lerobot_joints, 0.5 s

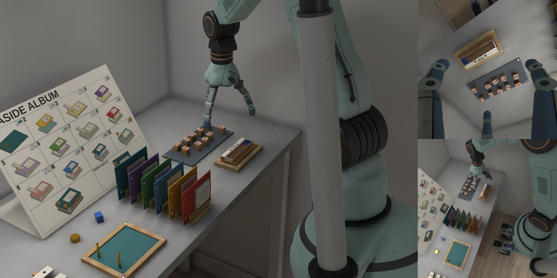R joints 21 12 112 4 47 -57, 385 -155 142, 0 -1 -100, 84 55 -1, 142, tips 0 -82 147, 71 41 147, -71 41 147. Torso joints 242. Base. Camera -341 894 779, 52 -70 -49, -81 -58 -2
{"j1.pos": 21.4, "j2.pos": 11.9, "j3.pos": 112.5, "j4.pos": 4.2, "j5.pos": 47.0, "j6.pos": -57.3, "grip.pos": 100, "thumb_x.pos": 0.0, "thumb_y.pos": -81.8, "thumb_z.pos": 146.7, "index_x.pos": 70.7, "index_y.pos": 40.8, "index_z.pos": 146.7, "middle_x.pos": -70.7, "middle_y.pos": 40.8, "middle_z.pos": 146.7, "t1.pos": 241.7, "forward.pos": 0.0, "left.pos": 0.0, "turn_left.pos": 0.0}

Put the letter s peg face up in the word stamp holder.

{"j1.pos": 21.4, "j2.pos": 11.9, "j3.pos": 112.5, "j4.pos": 4.2, "j5.pos": 47.0, "j6.pos": -57.3, "grip.pos": 65, "thumb_x.pos": 0.0, "thumb_y.pos": -55.8, "thumb_z.pos": 152.4, "index_x.pos": 41.6, "index_y.pos": 24.0, "index_z.pos": 152.6, "middle_x.pos": -41.6, "middle_y.pos": 24.0, "middle_z.pos": 152.6, "t1.pos": 241.7, "forward.pos": 0.4, "left.pos": -0.1, "turn_left.pos": 0.0}
